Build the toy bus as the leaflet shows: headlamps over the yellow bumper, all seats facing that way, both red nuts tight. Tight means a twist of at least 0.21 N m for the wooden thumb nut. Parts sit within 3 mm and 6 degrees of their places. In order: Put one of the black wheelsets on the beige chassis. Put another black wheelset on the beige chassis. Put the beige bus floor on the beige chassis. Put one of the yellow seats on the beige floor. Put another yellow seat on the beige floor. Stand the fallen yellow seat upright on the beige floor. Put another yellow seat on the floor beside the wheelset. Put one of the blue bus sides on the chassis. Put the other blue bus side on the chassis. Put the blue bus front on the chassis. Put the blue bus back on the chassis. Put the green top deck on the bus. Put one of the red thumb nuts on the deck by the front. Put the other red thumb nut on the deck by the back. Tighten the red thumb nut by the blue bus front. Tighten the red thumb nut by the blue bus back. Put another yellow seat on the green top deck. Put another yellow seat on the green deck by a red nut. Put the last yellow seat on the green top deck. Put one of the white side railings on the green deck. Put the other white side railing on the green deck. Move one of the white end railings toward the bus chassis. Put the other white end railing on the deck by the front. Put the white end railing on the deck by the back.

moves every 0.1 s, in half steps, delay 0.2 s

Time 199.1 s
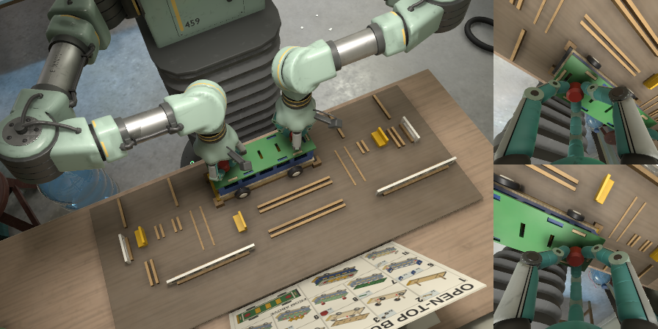C563 R467694348500600500402500482022t500481646i516509645m484510645e403619322 L509694365500600500491500400021t500518646i516490646m483491646e573621391

R499498502498646499500 L500500503501656498500
R499498502499646502500 L502500501500654500500
R499498502499646502500m509492495 L502500501500654500500e487458498
R499498502500646500500 L502500501500654500500
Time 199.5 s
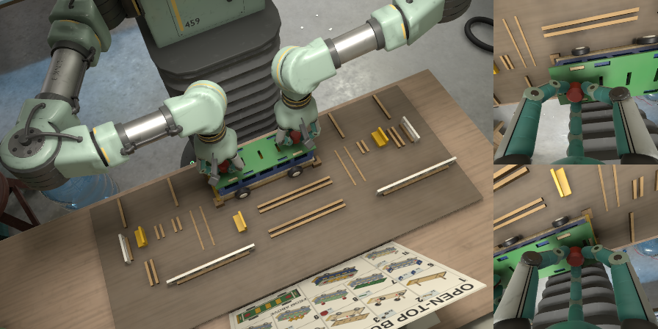C563 R467694347500600500417500556022t500481646i516510645m484510645e402626322 L509694365500600500420500440021t500518646i516490646m483491646e571615391

R499498502500646500500 L502500501500654500500t501490495m513504494
R499498502500646500500 L502500501500654500500
R499498502500646500500 L500500500500654500500
R499498502500646500500 L500500500500654500500
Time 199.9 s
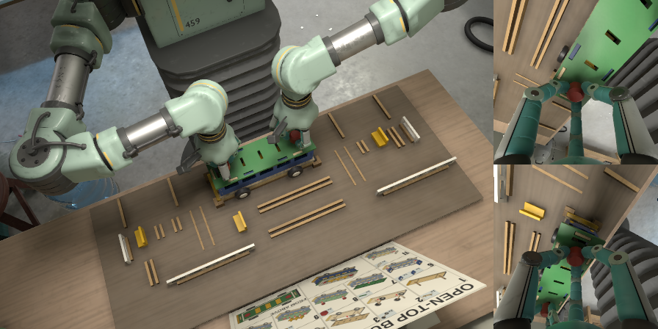C563 R467694347500600500481500598022t500481646i516510645m484510645e402633322 L509694365500600500402500517021t500518646i516491646m483491646e569608390

R499498502500646500500 L499500502500654500500
R499498502500646500500 L499500502500654500500
R499498502500646500500 L499498502500654500500
R499498502500638500500 L499498502500646500500
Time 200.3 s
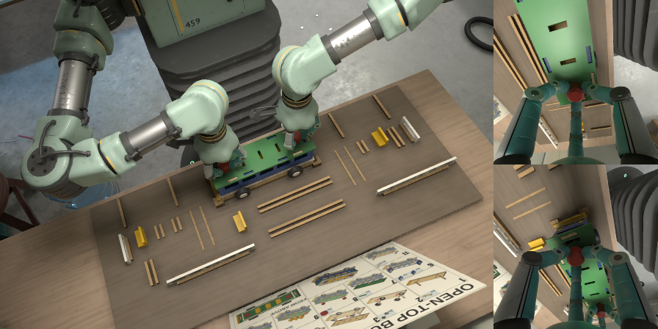C563 R467694347500600500564500577022t500482646i516510645m484510645e402642323 L510694365500600500455500589021t500518646i516491646m484491646e566602390

R499498502500602500500m509491494 L499498502500608500500
hold
L499498502500526500500
hold
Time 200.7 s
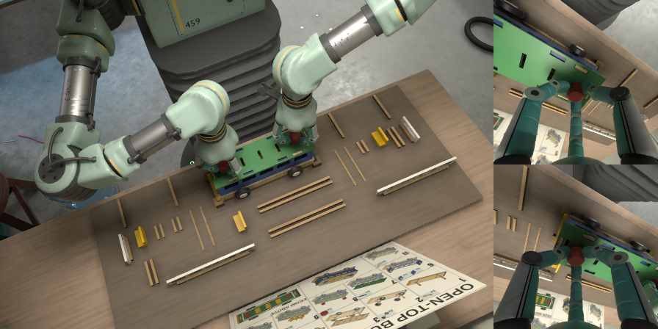C563 R467694348500600500597500524022t500482646i516510645m484510645e402648324 L510694365500600500520500598021t500518646i517491646m484491646e565599390

hold
hold
R497496500500498500500t500507497i493495497m506493496 L499498502500498500500t501492497i490507495m510503496
R497496500500492500500t500502499i498498499m502497499 L499498502500490500500t500497499i496502499m503501499
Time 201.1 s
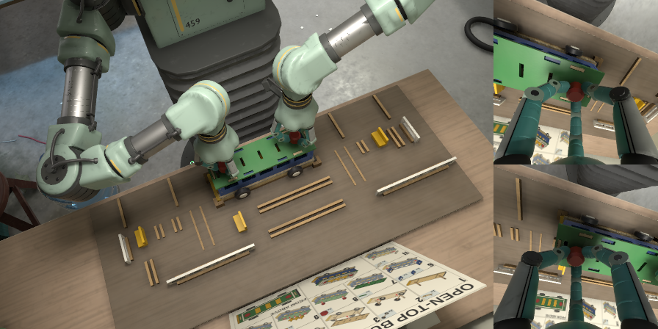C563 R467694347500600500599500514021t500482646i516510645m484510645e402649324 L510694365500600500531500595021t500518646i517491646m484491646e565599390

R497496500500472500500t500499500i501500500m499500500 L499498502500472500500t500501500i501500500m499500500
R499498502500448500500t500498500i502501500m498501500 L499500502500446500500t500502500i502499500m498499500
R499498502500412500500t500497500i503501500m497501500 L499500502500412500500t500503500i502498500m497499500
R499498502498384499500t500496500i503501500m497502500 L499498502500384500500t500504500i503497500m496498500
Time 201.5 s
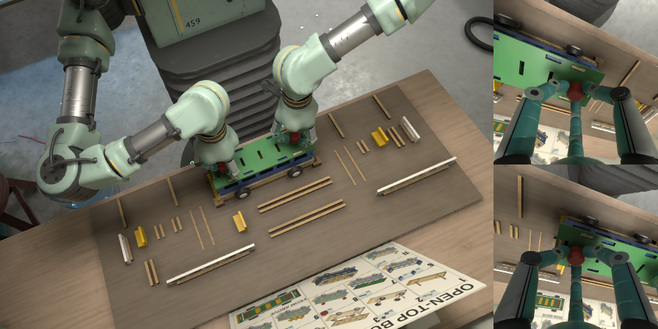C563 R467694347500600500598500521025t500480646i517511646m483511646e402648324 L510694365500600500524500597024t500520646i518491647m483490647e565599390

R499498502500364500500t500494500i505502500m496502500 L499498502500366500500t500506500i504497500m495497500
R500496503500356500500i503501501m497502501 L500498503500356500500t500504500e510524500
R500496503500354500500m497501501 L500498503500354500500
R500496503500352500500i501500501 L500498503500352500500t500501500m499499500
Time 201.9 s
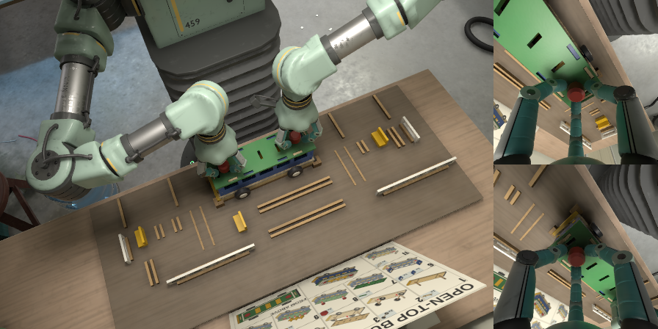C563 R467694347500600500569500573034t500475646i521513646m479513645e402643323 L509694365500600500465500594034t500525646i522488647m478488646e566602390

R498498503500352500500 L499498502500352500500
R499498502500352500500 L498498503500352500500
R499498502500352500500 L499498502500352500500
R499498502500352500500 L500498503498352499500
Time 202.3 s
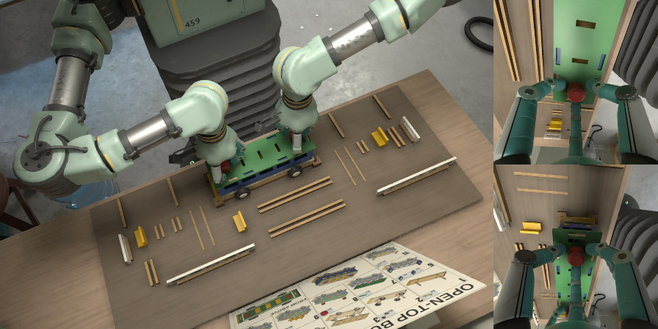C563 R467694347500600500496500600037t500473646i523513647m477513646e402635322 L510694365500600500409500541037t500527646i523487647m477487646e568606390

R500498503500352500500 L500498503498352499500
R500498503500352500500 L499496504498352499500
R499496504500352500500 L498498503500352500500
R499496502500352500500 L499498502500352500500
